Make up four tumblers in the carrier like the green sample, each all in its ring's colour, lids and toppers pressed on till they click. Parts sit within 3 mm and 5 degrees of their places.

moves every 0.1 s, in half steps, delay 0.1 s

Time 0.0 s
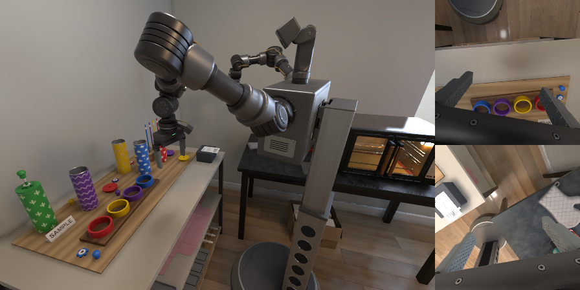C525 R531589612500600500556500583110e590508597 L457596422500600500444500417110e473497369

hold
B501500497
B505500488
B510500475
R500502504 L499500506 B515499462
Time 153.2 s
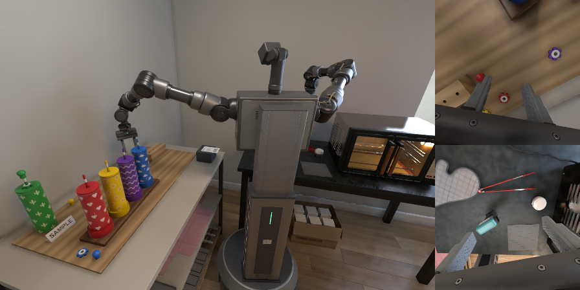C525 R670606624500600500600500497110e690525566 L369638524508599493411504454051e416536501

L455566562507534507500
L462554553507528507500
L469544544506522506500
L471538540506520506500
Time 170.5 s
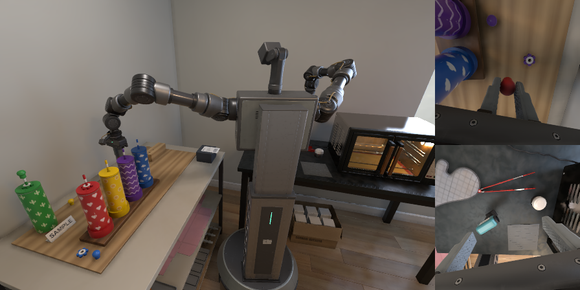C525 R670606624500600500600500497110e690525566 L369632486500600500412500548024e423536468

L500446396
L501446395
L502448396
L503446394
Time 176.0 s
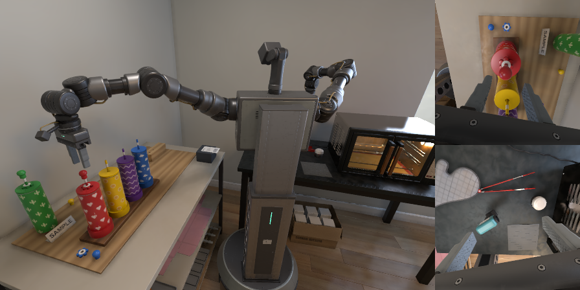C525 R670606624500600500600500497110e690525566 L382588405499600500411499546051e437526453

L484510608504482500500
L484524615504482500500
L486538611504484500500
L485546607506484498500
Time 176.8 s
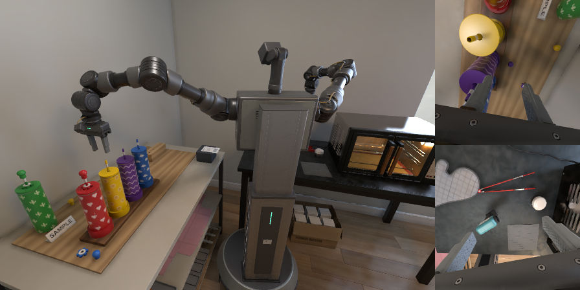C525 R670606624500600500600500497110e690525566 L375599448499600506403498523051e440520454

L485552607504484500500
L484554605504482500500
L484554605506482501500
L483552606506484501500
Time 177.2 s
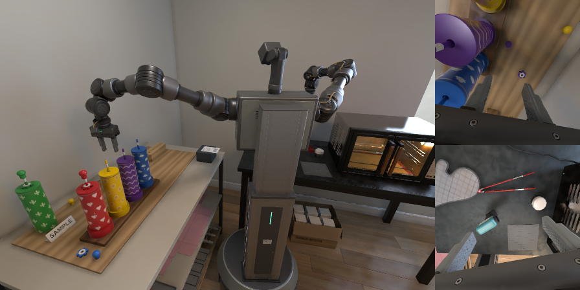C525 R670606624500600500600500497110e690525566 L372610470498600508401498511051e434528455

L484552608504484500500
L484554608504482500500
L485554607504482500500
L484552605506484501500
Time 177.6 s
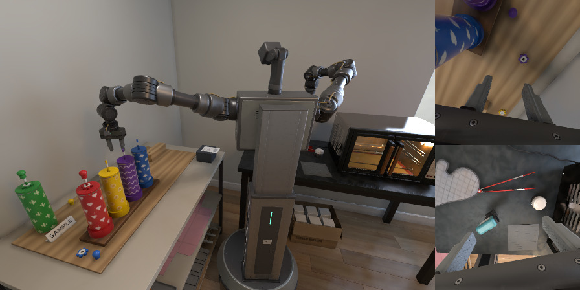C525 R670606624500600500600500497110e690525566 L368621492497599511400497498051e426537461

L484552605506484501500
L484552605504484500500
L484552605504484500500
L484552608504482500500
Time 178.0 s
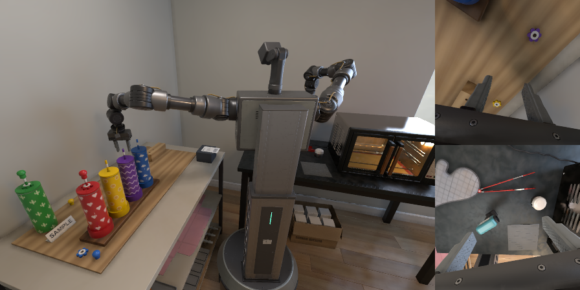C525 R670606624500600500600500497110e690525566 L365632514496599514401498486051e418546472

L483552606506482501500
L484552605504482502500
L485554607504482502500
L484554608504484500500
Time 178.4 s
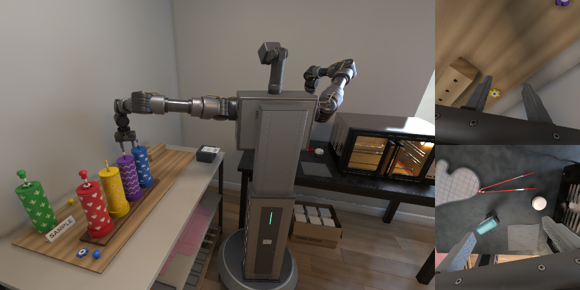C525 R670606624500600500600500497110e690525566 L361643536494599516404498474051e412556488

L483552606504484500500
L486548600503484501500
L488540581503486501500
L491528556503490501500
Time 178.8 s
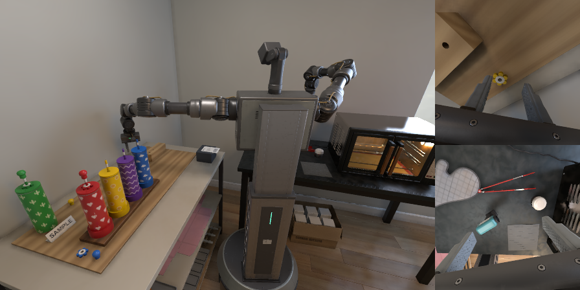C525 R670606624500600500600500497110e690525566 L358653557493598518407500463051e410567509

L496512527
hold
L500498500
hold
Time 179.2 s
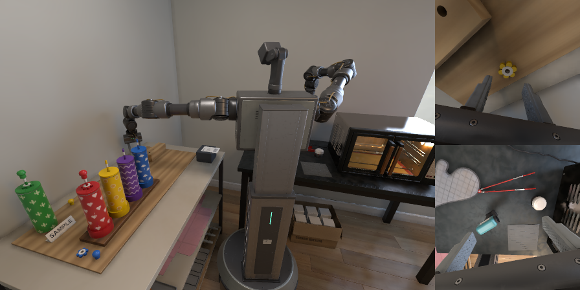C525 R670606624500600500600500497110e690525566 L357657565492598518409500458051e411571518

hold
hold
L500520500
L500538500
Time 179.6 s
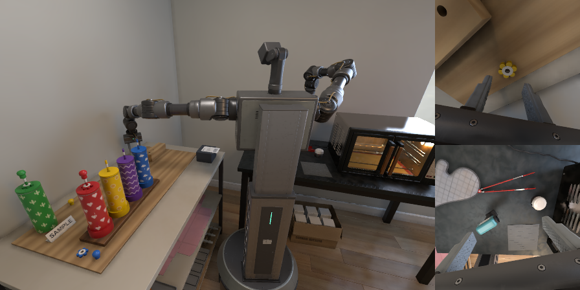C525 R670606624500600500600500497110e690525566 L357657565492598518409500459051e411571518

L501550502
L502548503501500502500
L502534503
L500518500
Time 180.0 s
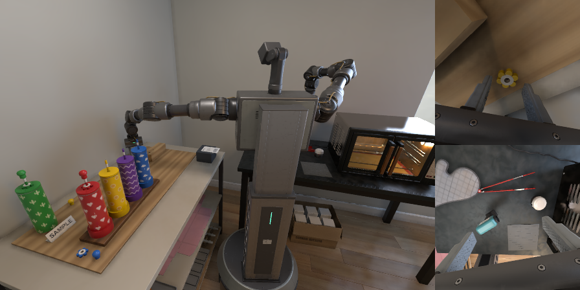C525 R670606624500600500600500497110e690525566 L357666566491598519409500459051e412575520

hold
hold
hold
L500500500500500500479
hold
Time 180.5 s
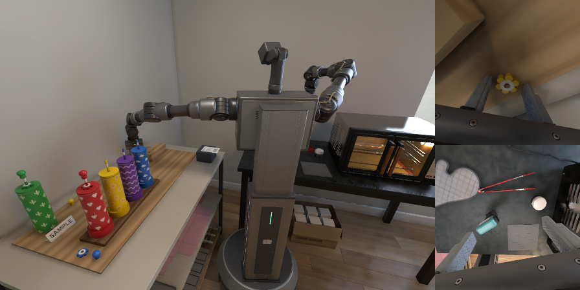C525 R670606624500600500600500497110e690525566 L357669566491598519409500459051e412576520

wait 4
L500500500500500500495
hold
hold
L502478499
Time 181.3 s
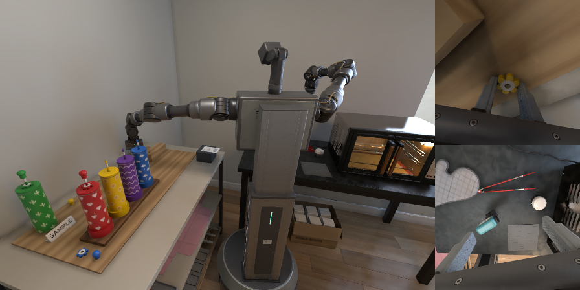C525 R670606624500600500600500497110e690525566 L357669566491598519409500458034e412576520

L502456496500502500500
L505444475500508500500
L514446451500518500500
L521446425500526500500
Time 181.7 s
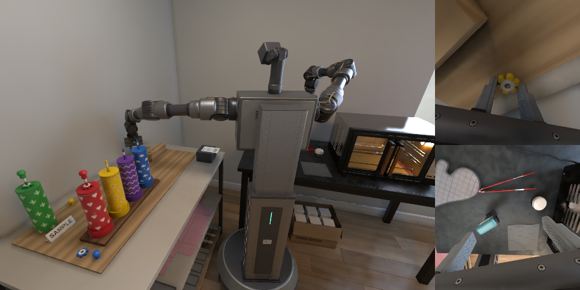C525 R670606624500600500600500497110e690525566 L358662564491598519408499461034e411572516

L524446408499532498500e499442398
L526446400501536497500e507450400
L526446400501536497500
L526444400500536500500
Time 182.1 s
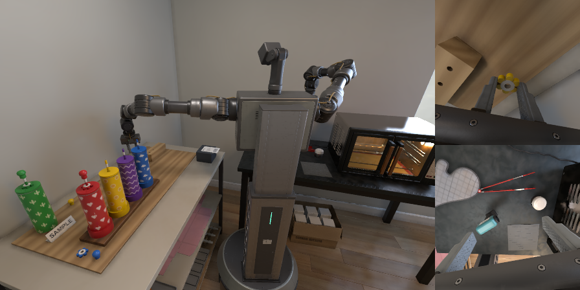C525 R670606624500600500600500497110e690525566 L362651547495598520402499481034e411560496

L525444398500536500500
L526444400499536498500
L525446398499536498500
L525446398500536500500
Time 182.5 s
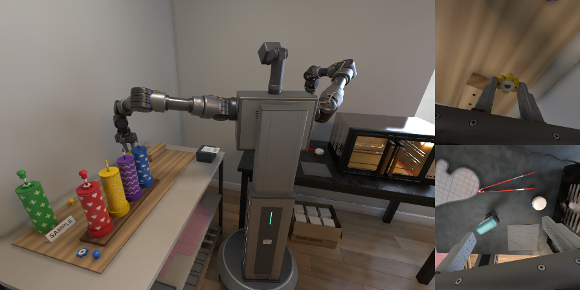C525 R670606624500600500600500497110e690525566 L367639526501598521400499507034e416548478

L525446398500536500500
L525444398499536498500
L525444398499536498500
L526444400499536498500
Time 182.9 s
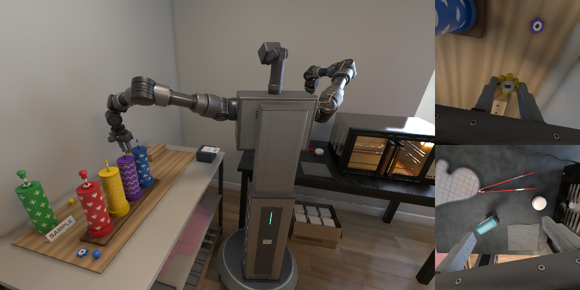C525 R670606624500600500600500497110e690525566 L373628505506598520405499532034e424536467

L526444400500538500500
L526446400500536500500
L525446398500536500500
L524446397500536500500
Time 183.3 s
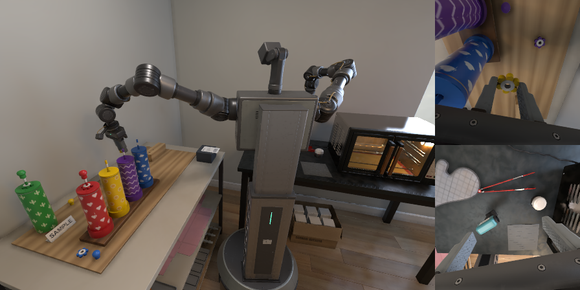C525 R670606624500600500600500497110e690525566 L378617484511598518417499556034e432525461

L525446398499536498500
L525446398497536499500
L525446398498536501500
L523446399500536500500
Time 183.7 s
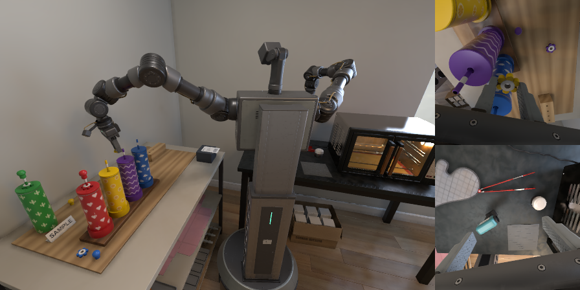C525 R670606624500600500600500497110e690525566 L383605463515598514434500575034e438515462

L524448397500536500500
L525458394500538500500
L524468397500536500500
L520480416497530499500
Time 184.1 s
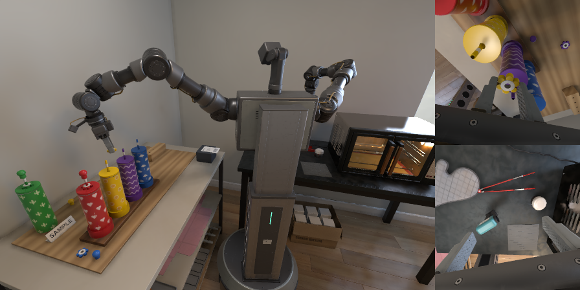C525 R670606624500600500600500497110e690525566 L388595442518598510456499590034e440511464

L513490439497522499500
L507498470
L502500489500504500500
hold
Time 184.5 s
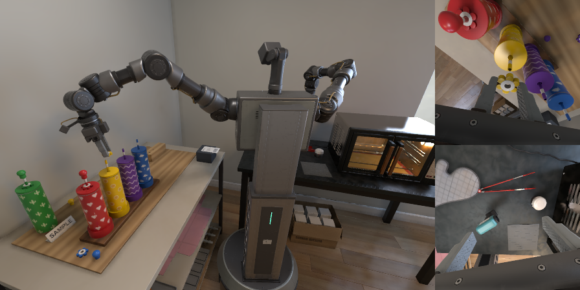C525 R670606624500600500600500497110e690525566 L392592428520598506471500596034e440512463

hold
hold
L490510499
L480520499
L481522500
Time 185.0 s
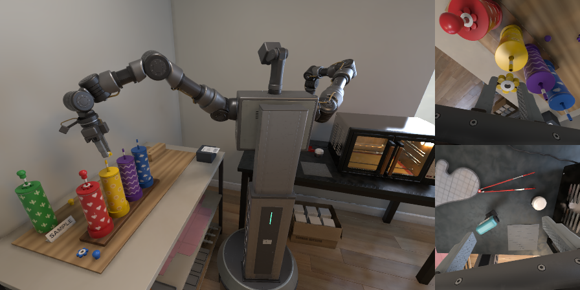C525 R670606624500600500600500497110e690525566 L391593428519598506471500596034e439512463

L490518499
L499514498
L502514499
L503512501
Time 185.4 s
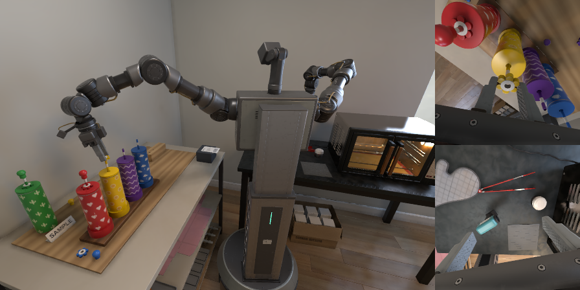C525 R670606624500600500600500497110e690525566 L388597428520598506471500596034e437516463

L501512502
hold
hold
hold
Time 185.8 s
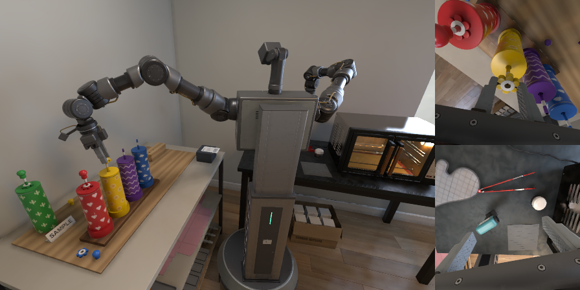C525 R670606624500600500600500497110e690525566 L389599428519598506471500596034e437516462

L502500499
hold
L500512500
L498532501
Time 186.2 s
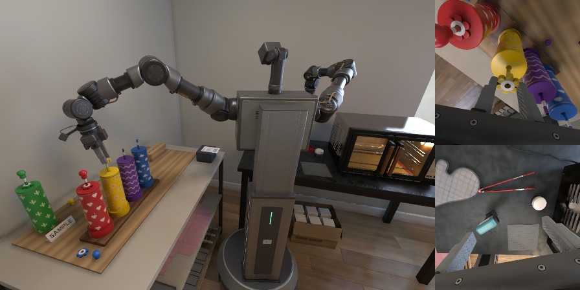C525 R670606624500600500600500497110e690525566 L389599428519598506471500596034e437516462

L498548501
L499550498
L499540498
L500524500
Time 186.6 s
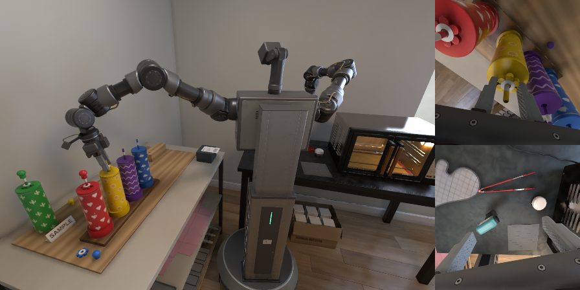C525 R670606624500600500600500497110e690525566 L388608428520598506471500596034e436520459

L502512499
hold
hold
hold
L500500500500500500513
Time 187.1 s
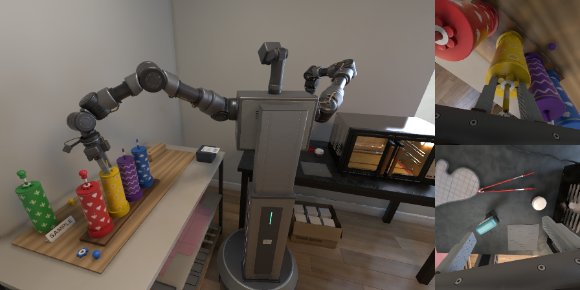C525 R670606624500600500600500497110e690525566 L389611428520598506471500596034e435522458

hold
hold
hold
hold
L500500500
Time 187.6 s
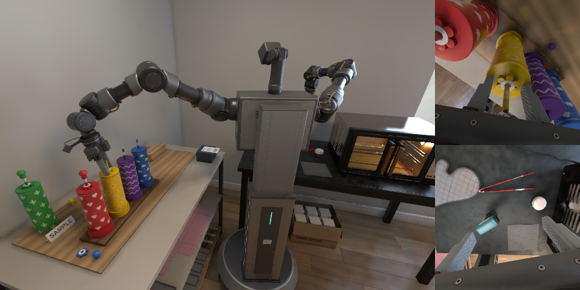C525 R670606624500600500600500497110e690525566 L389611428519598506471500596047e435522458

L500492500
L500476500
L500452500
L500430500
L501416502
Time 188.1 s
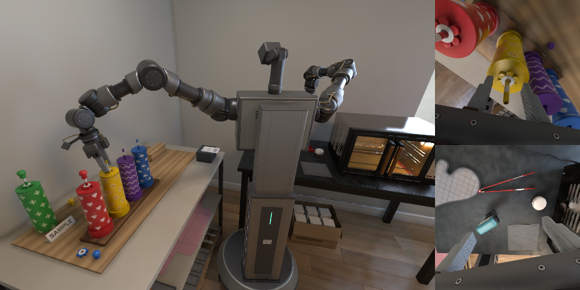C525 R670606624500600500600500497110e690525566 L388606428520598506471500596047e436520460

L501416502
L500426500
L502448499
L500470500
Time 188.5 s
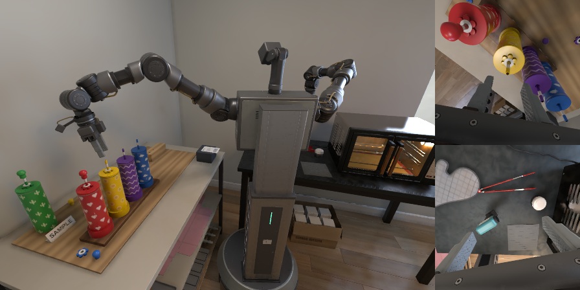C525 R670606624500600500600500497110e690525566 L389589428519598506471500596047e438513465

L500488500
hold
hold
B500500499
B500500490
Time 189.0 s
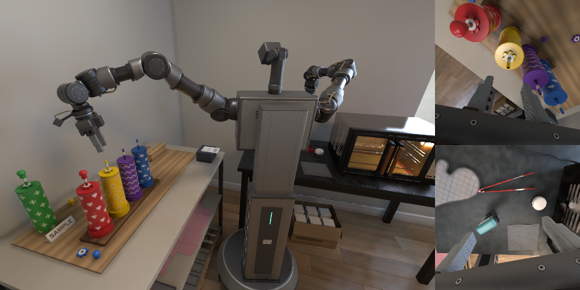C525 R670606624500600500600500497110e690525566 L389586428519598506471500596047e438512466

B500500473
R503500498 L499500503 B500500455
R506502498 B500500444
L502496503 B500500439
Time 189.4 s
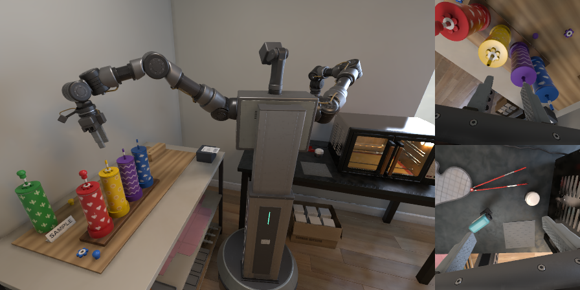C525 R680606616500600500599500490110e696525557 L384586442520598505478500598047e437512476

B500500442
L500500500 B500500454
L499502498 B500500469
R496498500 L498502497 B499500487
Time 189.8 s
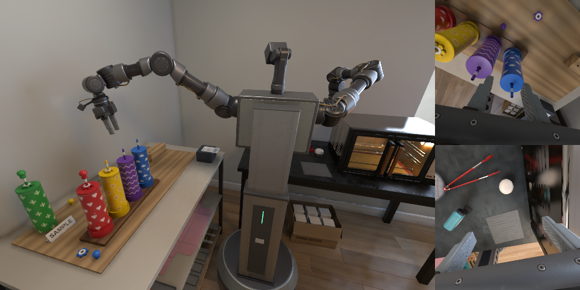C525 R701606595500600500596500473110e706525534 L380585475520598501495500600047e437512499

R495498503 L498502494 B493500498
B481500502
B468500501
B456500500
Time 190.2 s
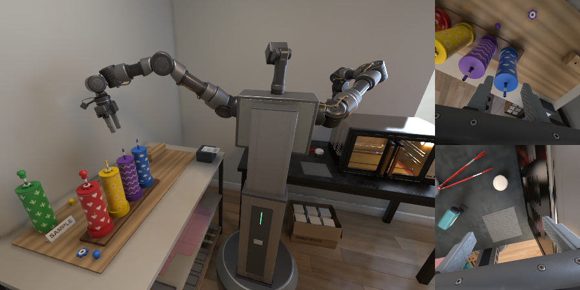C525 R702607590500600500596500471110e706525528 L379585476520598500498501600047e436512498

B448500500
L498500494 B441500500
B440500500
B441500500
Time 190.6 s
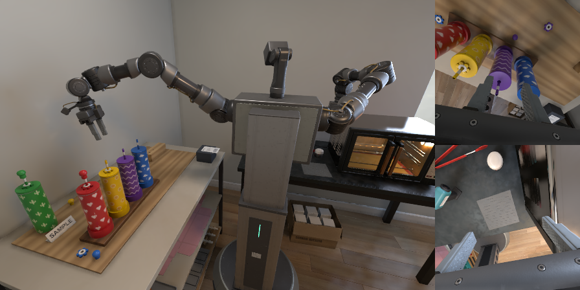C525 R695606567500600500596500471110e699525507 L372586453520598501498500600047e430512477

B444500500
B452500500
B462500500
B474500500
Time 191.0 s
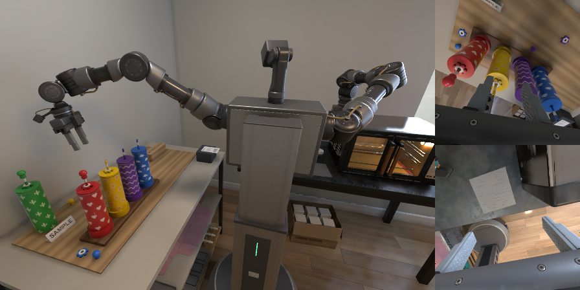C525 R688606544500600500596500471110e692525483 L365586429520598501498500600047e423512453

B487500500
B497500505
B501500516
B501500531
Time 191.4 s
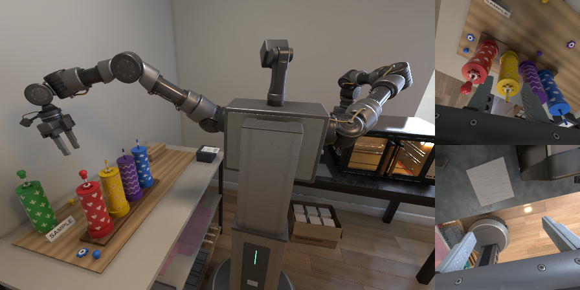C525 R686606537500600500596500471110e690525477 L363586422521598501497500600047e421512446

R496498498 L498502494 B500500545
B500500555
R496496498 L497502492 B500500564
R499500503 B500500569
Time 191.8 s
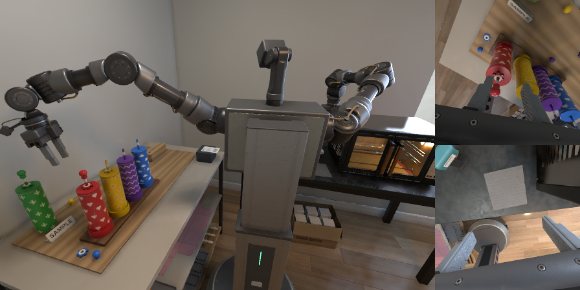C525 R671606554500600500599500483110e683525494 L366586399520598503485500599047e420512430

B500500571
R501502502 B500500571
B500500568
B500500561
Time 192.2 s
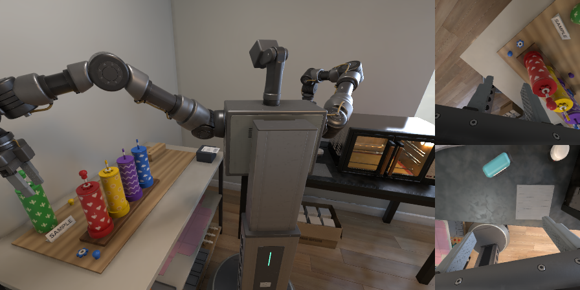C525 R642607577500600500600500505110e666525521 L377585359519598508464500593047e423512401

B500500552
B500500541
R504502500 L502498503 B500500527
L500498504 B500500513
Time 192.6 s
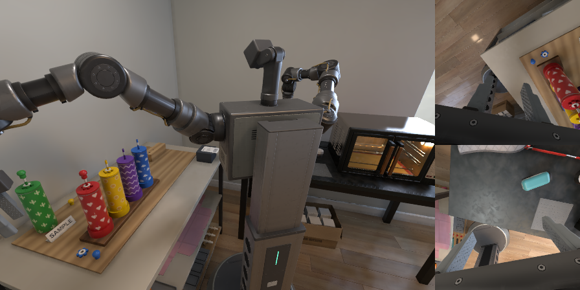C525 R616606589500600500598500521110e650525538 L391586331517598511449500586047e430512380

R504500500
L499500503
hold
R500500500
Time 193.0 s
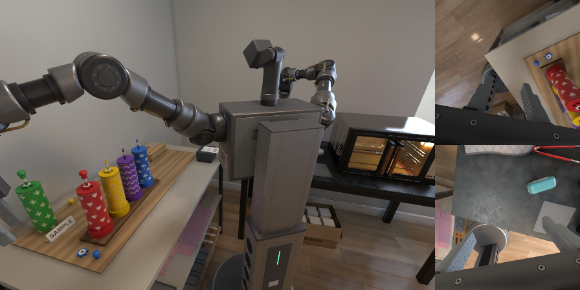C525 R613606590500600500597500524110e648525540 L393586328517598511447500585047e431512377

hold
hold
L489508519499504503495
L475516542499508506500
